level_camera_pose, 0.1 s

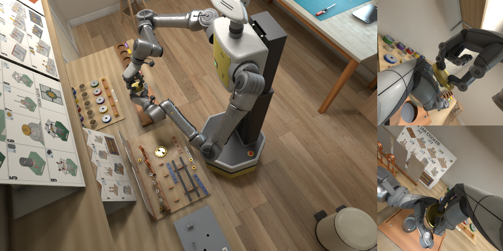R -369 993 863, 2 100 2, -82 3 -57, 8, tips 16 30 122, 21 61 122, 7 48 71, -11 46 63. L -372 1034 908, -3 5 100, 100 0 3, 22, tips 12 -14 135, 25 -57 127, 5 -48 127, -12 -56 126. Base. Camera 2061, -7 85 52, 100 8 0
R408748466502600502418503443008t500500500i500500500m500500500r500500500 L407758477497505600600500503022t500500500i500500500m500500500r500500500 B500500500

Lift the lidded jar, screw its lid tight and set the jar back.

R408750465502600502415503447000t501511498i498499500 L406758478495508599600499505008t504478499i499507498m500507496r500506497
